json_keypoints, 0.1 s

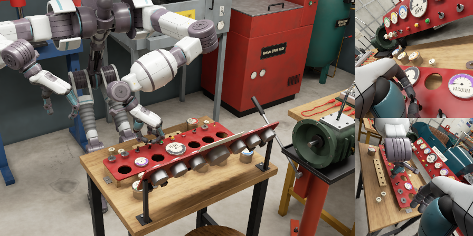R 617 -352 1071, -1 0 -100, 64 77 0, 66, tips 21 15 153, 34 101 155, 9 101 154. L 707 -33 893, 2 6 -100, -59 -80 -6, 4, tips 25 -39 134, 28 -72 136, 9 -56 79. Base. Camera 1916 -585 1806, -75 42 -51, 47 88 3
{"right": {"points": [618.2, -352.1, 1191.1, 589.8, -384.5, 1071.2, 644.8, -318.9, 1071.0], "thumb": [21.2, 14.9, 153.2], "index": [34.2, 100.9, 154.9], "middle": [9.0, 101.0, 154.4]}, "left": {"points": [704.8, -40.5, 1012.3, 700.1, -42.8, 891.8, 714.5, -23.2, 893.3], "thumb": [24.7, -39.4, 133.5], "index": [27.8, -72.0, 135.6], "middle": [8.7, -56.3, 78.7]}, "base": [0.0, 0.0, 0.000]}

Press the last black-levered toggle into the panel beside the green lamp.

{"right": {"points": [618.1, -351.9, 1191.2, 589.7, -384.3, 1071.3, 644.7, -318.8, 1071.1], "thumb": [21.3, 15.4, 153.2], "index": [34.2, 100.4, 154.9]}, "left": {"points": [703.3, -40.5, 1008.2, 700.5, -42.3, 887.9, 712.4, -26.3, 889.0], "thumb": [26.1, -48.4, 129.4], "index": [29.1, -63.1, 130.8], "middle": [8.8, -56.3, 78.6]}, "base": [0.0, 0.1, 0.000]}
